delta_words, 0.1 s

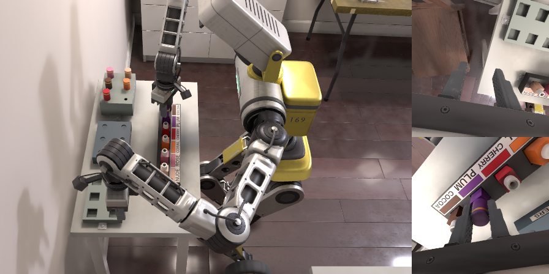R -52 1064 1004, 1 100 0, -45 0 -89, 23. L -136 947 557, 0 100 0, -3 0 100, 40. Base. Camera 1153, 6 76 64, 100 -8 0

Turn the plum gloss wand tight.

R left 1 cw 30 close 5 L right 0 tipaway 0 B500500500
